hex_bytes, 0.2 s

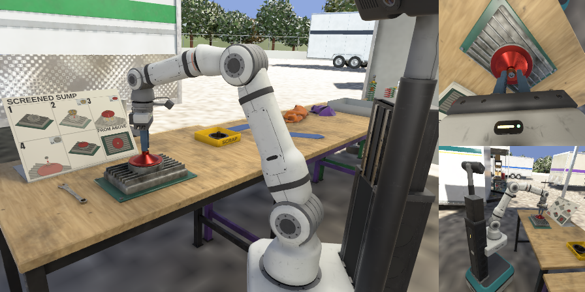R -242 335 971, 0 100 0, 7 0 -100, 21. Base. Camera 461, 1 32 95, 100 -3 0

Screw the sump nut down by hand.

8008008008047FF2DACED800800800
